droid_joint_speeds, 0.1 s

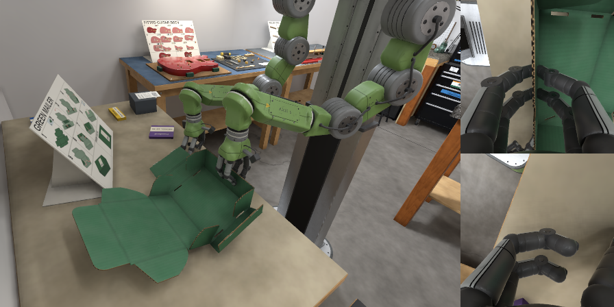R joints 16 -12 26 80 137 124 91, 395 -289 4, -9 3 -100, 87 49 -7, 62, tips 18 26 95, 18 104 128, -18 104 128, -18 22 98. L joints -24 -8 47 67 50 -135 -104, 460 28 108, 0 0 -100, 100 3 0, 0, tips 18 4 146, 18 -8 146, -18 -7 145, -18 4 145. Torso joints 798. Base. Camera 869 490 611, -54 -63 -56, -80 59 9

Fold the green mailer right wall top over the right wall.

[-0.02, 0.02, 0.00, -0.02, 0.00, 0.00, 0.02, 0.51, 0.000, 0.000, 0.000, 0.000, 0.000, 0.000, 0.000, 0.000, 0.000, 0.000, 0.000, 0.000, -0.07, -0.06, -0.36, 0.26, -0.49, 0.61, -0.46, 1.00, 0.000, 0.000, 0.000, 0.000, 0.000, 0.000, 0.000, 0.000, 0.000, 0.000, 0.000, 0.000, 0.000, 0.000, 0.000, 0.00]
